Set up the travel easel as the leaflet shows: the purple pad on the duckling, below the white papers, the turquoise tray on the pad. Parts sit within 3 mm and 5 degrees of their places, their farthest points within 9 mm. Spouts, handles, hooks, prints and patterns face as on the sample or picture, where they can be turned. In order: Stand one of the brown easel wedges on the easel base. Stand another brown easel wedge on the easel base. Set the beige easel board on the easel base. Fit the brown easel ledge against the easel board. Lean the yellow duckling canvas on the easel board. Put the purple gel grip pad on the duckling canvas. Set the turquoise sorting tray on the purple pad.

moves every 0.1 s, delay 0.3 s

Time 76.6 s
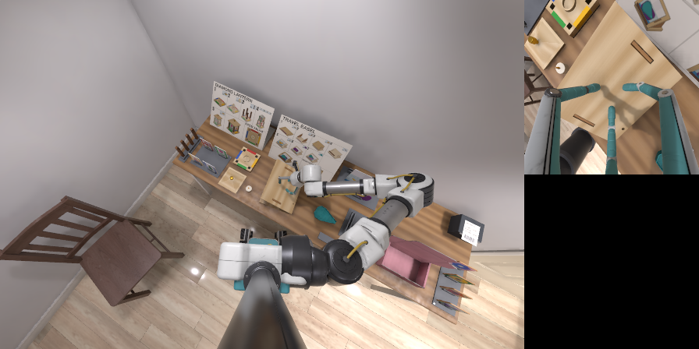C569 R536779345472594517591532474051t500467700i527516700m473516699e630667299

R538503487496539503500
R538504486495539504500
R538504484493539505500
R537504482492538506500
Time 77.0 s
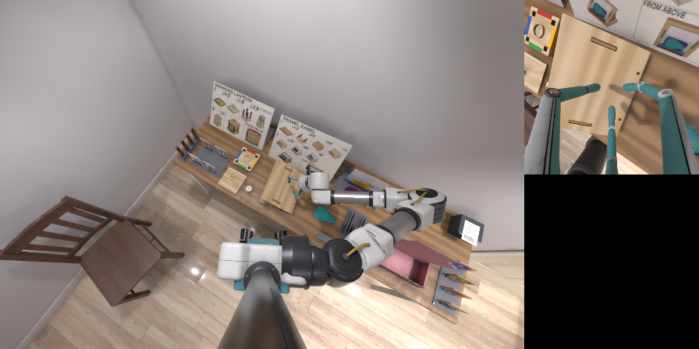C569 R549780342479595525572532439050t500468700i527516700m473516699e637671286

R537504480491538507500
R537504478491538508500
R536504476491538509500
R535504474492538508500
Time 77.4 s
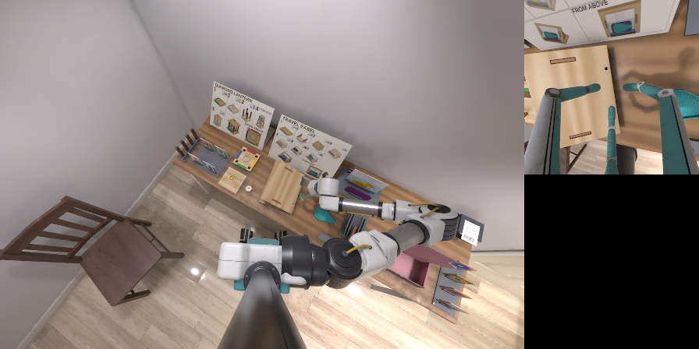C569 R563781336484596525533529410050t500469700i527516700m473516699e641670273

R534504472492538508500
R533504470492538507500
R532504469491538507500
R531504467490538507500
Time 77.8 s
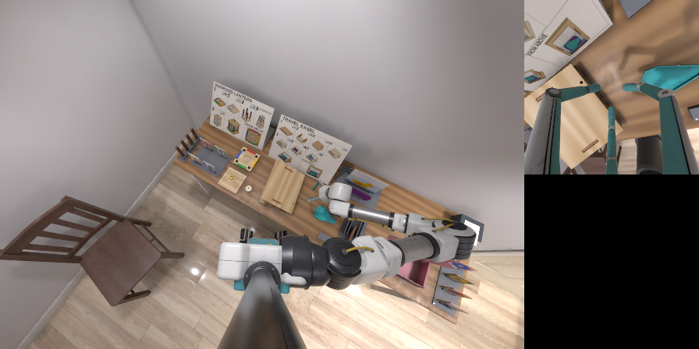C569 R576783328485596522486520403050t500469700i527516700m473516699e645666260

R530504466490538506500
R529503465489538505500
R527503463489537504500
R526503462488537503500
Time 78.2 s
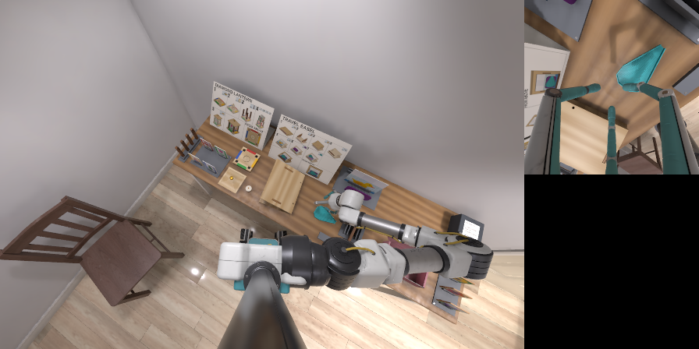C569 R588785317486597518443506418050t500469700i527516700m473516699e646661248

R525504460488538502500
R525504458488538501500
R524504456489538501500
R524504454491538500500e496488467
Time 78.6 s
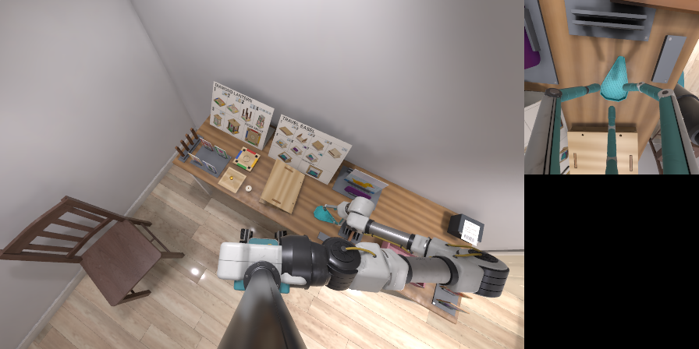C568 R598787303488599510412494452050t500469700i527516700m473516699e646655239

R523504452492539499500
R521504450494539498500
R520504449496538496500e494479476
R517503453498534494500e495478484
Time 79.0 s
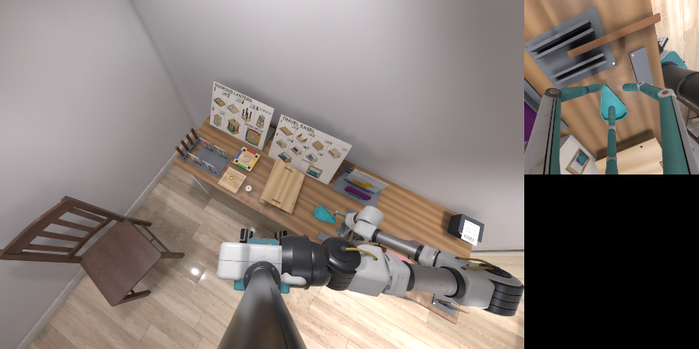C569 R607788287490599504400490498050t500469700i527516700m473516699e645650229

R514503458500530493500e496481490
R509502469501522494500e497487492
R505501479501515496500e498492495
R502500489500508498500e499497499
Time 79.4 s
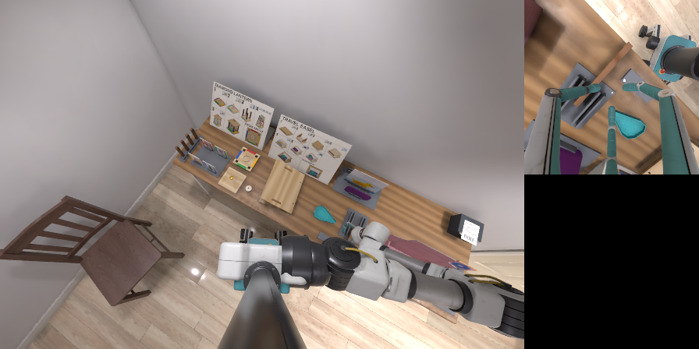C568 R614790271498600503408497540050t500469700i527516700m473516699e643644222

hold
hold
hold
hold
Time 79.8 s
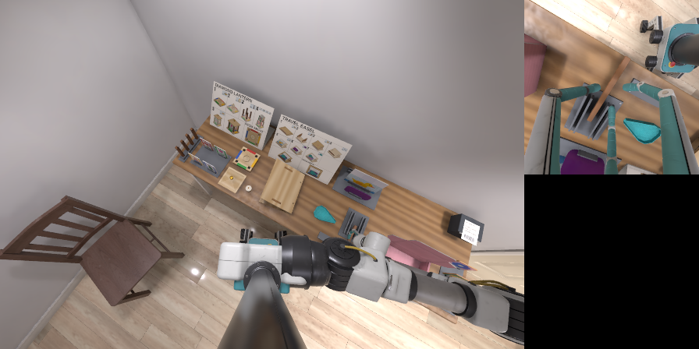C568 R616790266502600504415500552050t500469700i527516700m473516699e642642221

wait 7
R499508501501500500500e503505509
R499517501e506510518
R500525501501500501500e507516524
R500527501501500501500e507517524
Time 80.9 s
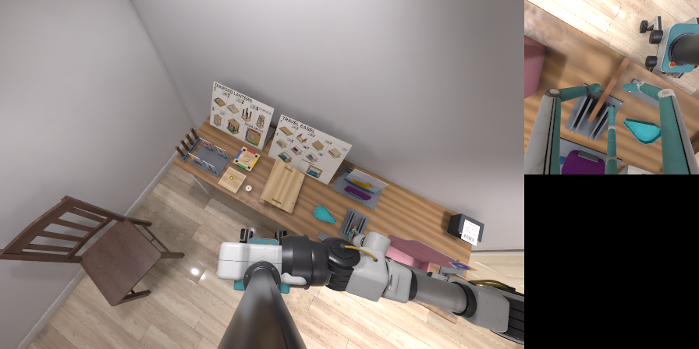C568 R616791266502600504415499552050t500469700i527516700m473516699e643642222

R501523500e505515521
R501518499
R501510498
hold
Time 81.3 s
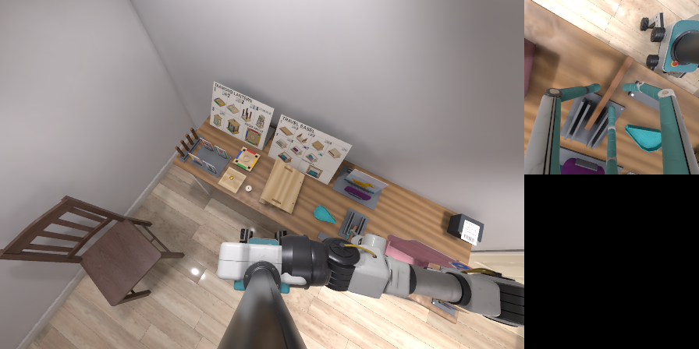C568 R617800266501600505415498552050t500469700i527516700m473516699e645648229

hold
hold
hold
Rt500506500i494496500m506496500
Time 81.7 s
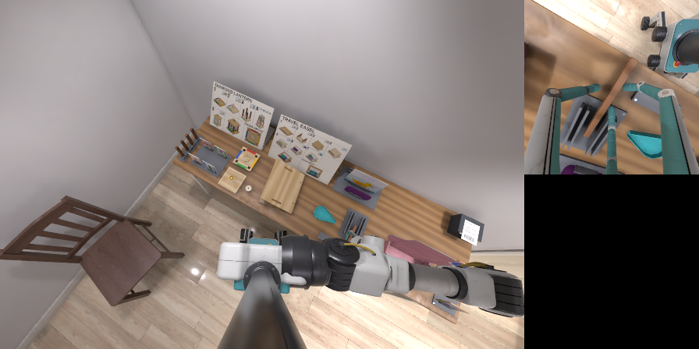C568 R617803266501600505415498552050t500469700i527516700m473516699e645650232

Rt500506501
Rt500506500i493496500m506496500
Rt500507500m504498500
Rt500507499
Rt500507500
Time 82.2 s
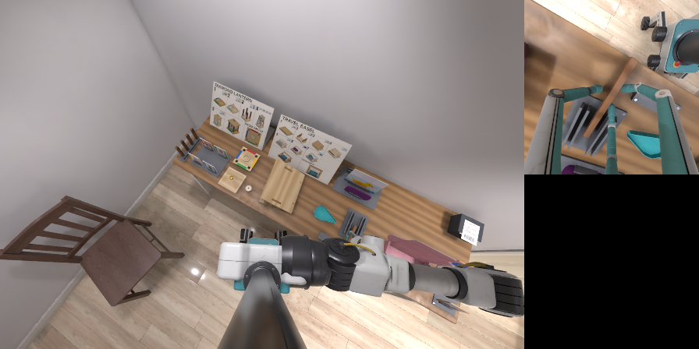C568 R617803266501600505415498552037t500474700i521512700m479512699e645650231

Rt500507499
Rt500507499
Rt500507499
Rt500507499
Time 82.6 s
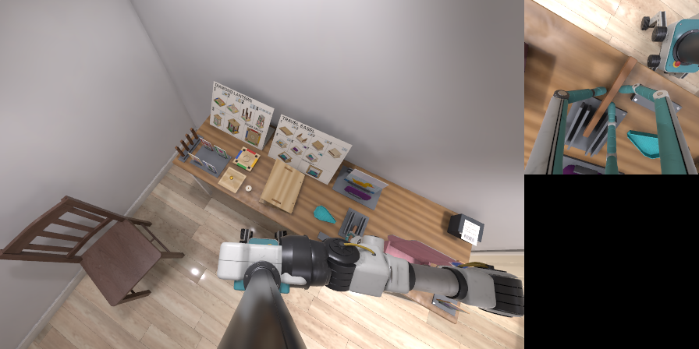C568 R617803266501600505415498552028t500483700i519511700m481511699e645650231

Rt500506499m500499500
Rt500507499i500498499m499497500
Rt500507499i500496499m499495500
Ri499494499m499494500
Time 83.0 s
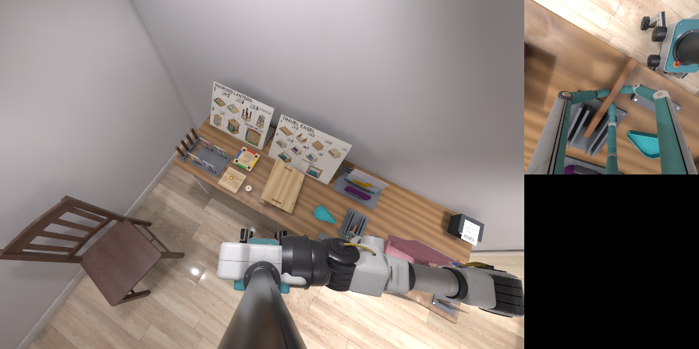C568 R617803266501600505415498552025t500489699i519513700m481513700e645650231

R499493500i499492499m499492499
R498485501i499491499m500492499e499487496
R495476505501499503500e497480493
R490472510502498506500
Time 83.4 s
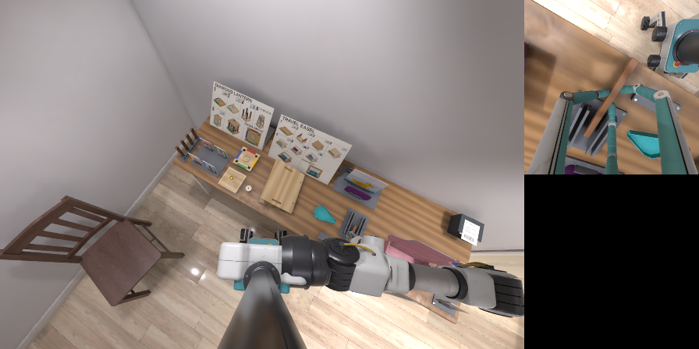C568 R617802266501600505415498552025t500489700i519512699m480511700e645649231

R480473522504496511500
R471477532507494514500
R463483540509494515500
R459488544511494514500
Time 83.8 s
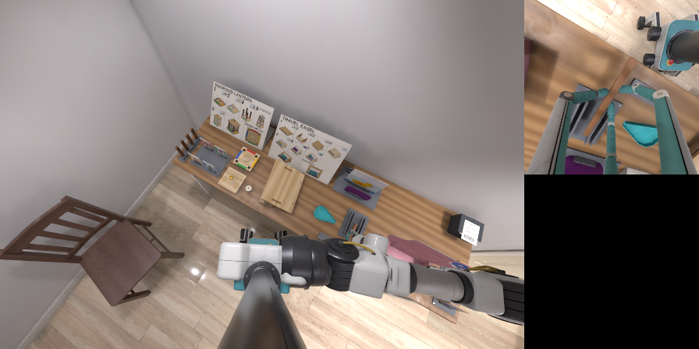C568 R614794269494600507414491550025t500488701i519510699m480510700e644642229

R457493546511495512500
R456496546511495510500
R456500546509496508500
R455502546506497506500
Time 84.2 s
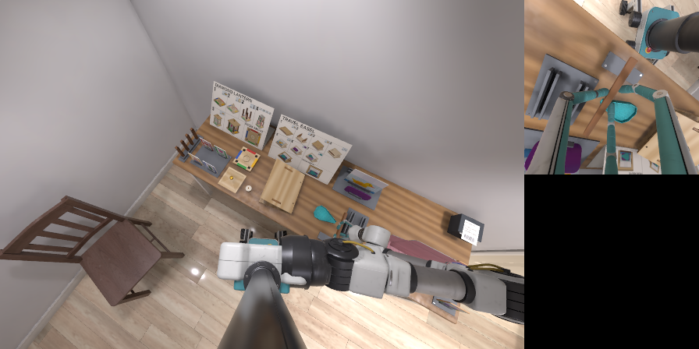C568 R599789285477596518414471542025t500488701i519510699m480510700e645643231

R455503546503498504500
R454503548502499502500
R454503547501500500500
R454503547500500498500
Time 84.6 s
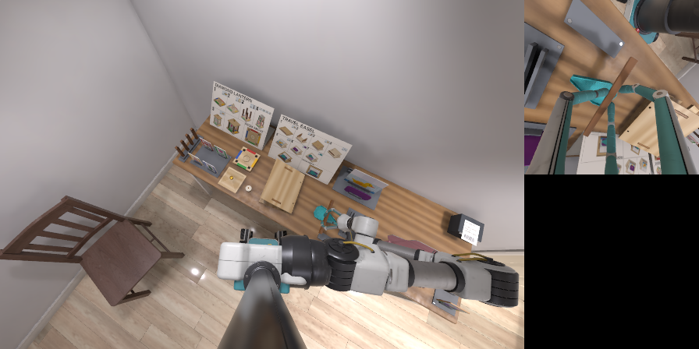C568 R583789302468592524415461536025t500488701i519510699m480510700e646654239

R454503547499499499500e492537547
R456502547498498501500e490531549
R462501542496497503500
R468500535495496505500
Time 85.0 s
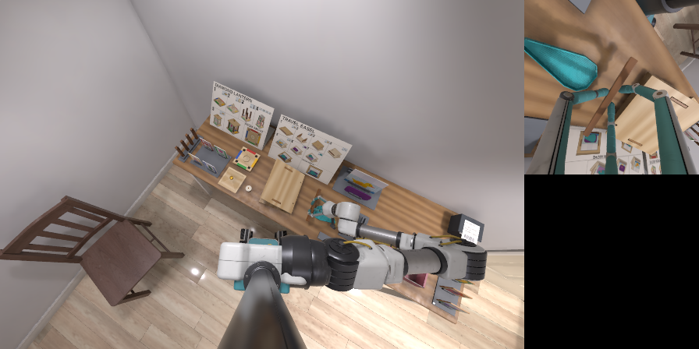C568 R567791318468592524415461535025t500488701i519510699m480510700e645669254

R477499525495497505500
R484498516497498504500
R491498508498499502500
hold
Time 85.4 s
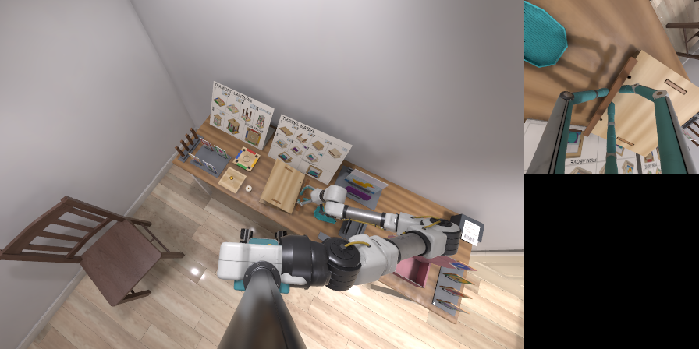C569 R556792331463591518415459534025t500488701i519510699m480510700e641676269

hold
hold
hold
hold
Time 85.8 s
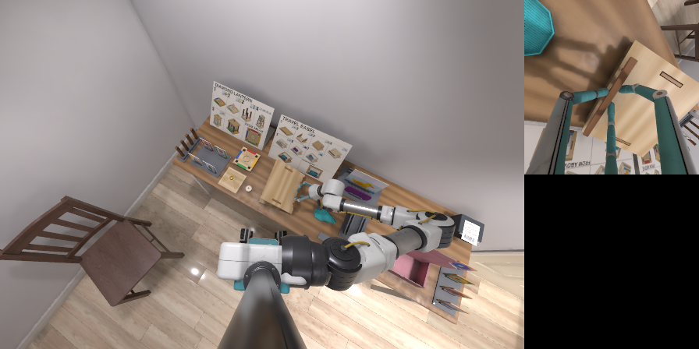C569 R554791333461591516416458534025t500488701i519510699m480510700e640676271

hold
R499499497
hold
hold
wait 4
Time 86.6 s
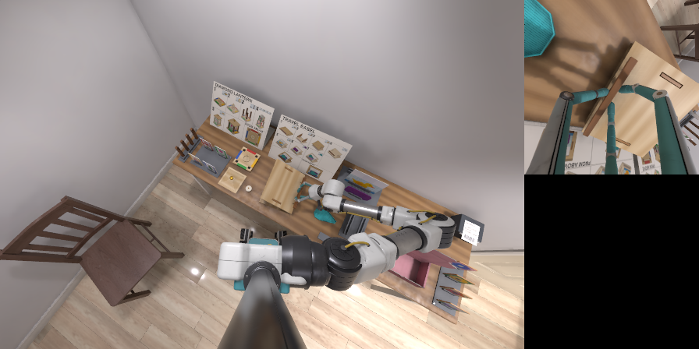C569 R554792332461591516416458534025t500488701i519510699m480510700e641676271

hold
R497500500500500497500
R495502500499500495500
R493504500499500495500
R493505500500500496500
R495505500
R496504500
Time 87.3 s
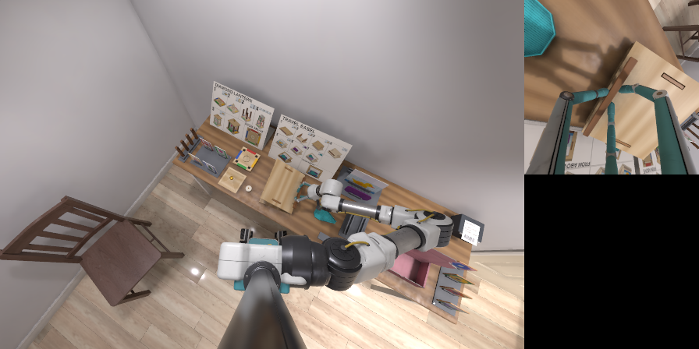C569 R553792332465592515414462534025t500488701i519510699m480510700e639678273

hold
hold
R498500499
hold
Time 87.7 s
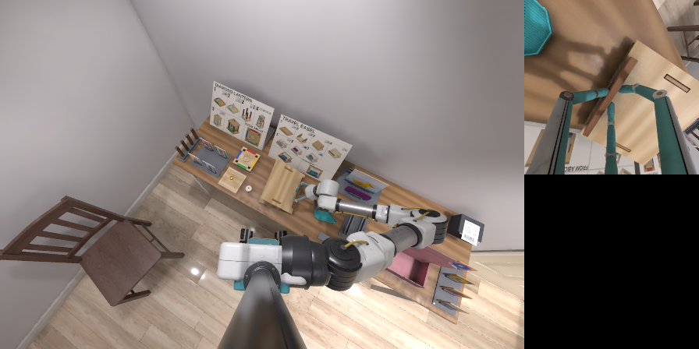C569 R552794333466593515413463534025t500487701i519510699m481510700e638680275

hold
Rt500504499i500501500m500501500
Rt500499500i500500501m501500500
R499495499i501500500m499500500
R500489499t500498500i502500500m498500500
R504486499t500498500i503501500m497501500
R509487500500500501500t500498500i503501500m497502500
R515495504500500503500t500489499i507504500m493504500
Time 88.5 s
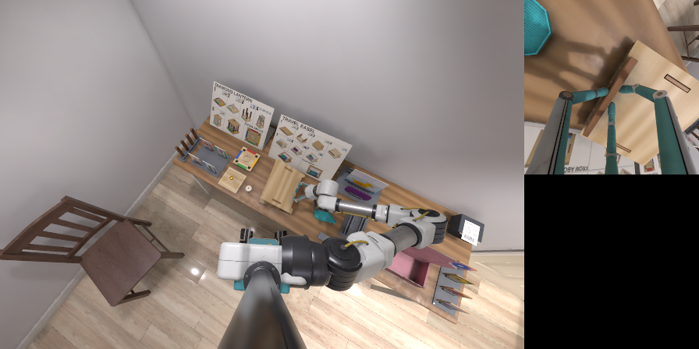C569 R552794333466593515413463534027t500485701i520511700m480511700e639679274

R518503507500500505500t500484499i511507500m490507500
R513509507501500505500i508506500m493505500
R507510506i503502500m497502500
R499511503t500499500i498499500m502499500
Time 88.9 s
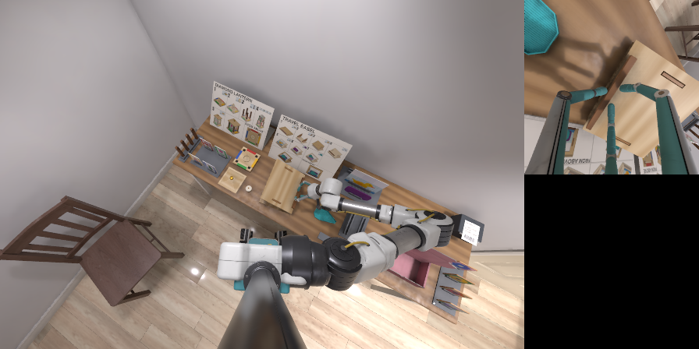C569 R556791334464592515414461534040t500477700i525513700m475514700e641676272

R495512502500500500500m503498500
R493514502i495498501
R493515502i495499501
R494515500i494500501m501500501
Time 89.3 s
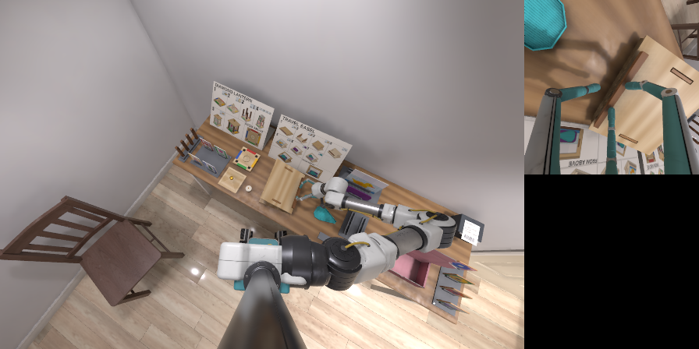C568 R558794336460590516416457534056t500468700i532518699m470517700e640676273

hold
R494514500i495501503
Ri494501503m502500503
hold
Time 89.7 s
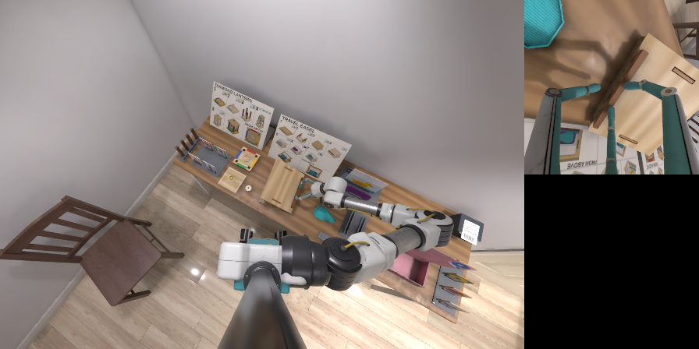C568 R557794338459590517417456533053t500468700i530516697m472515698e639677275

R494513500t500504500i497501503m501501503
R496508500t500509500i494498502m505498502
R499502499t500506500i491496502m509496502
R503493497t500506499i490496501m509495501
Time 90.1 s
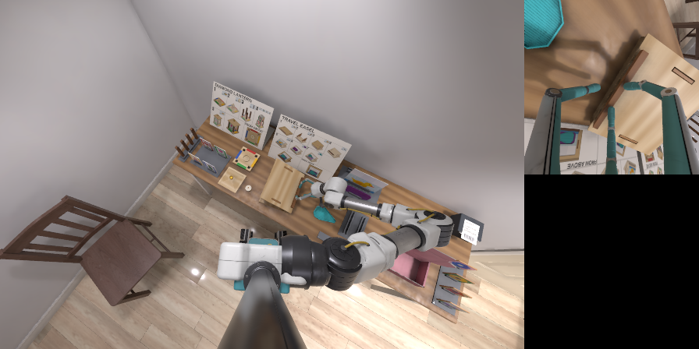C568 R556794338459590517417456533052t500469700i530516698m472515698e639677275

R509484495500499497500t500504499i489496500m510495500
R520473496505496492500t500504500
R532468498510492487500t500502500i497498499m503498499
R543468501514488481500t500508498i490494497m511494497
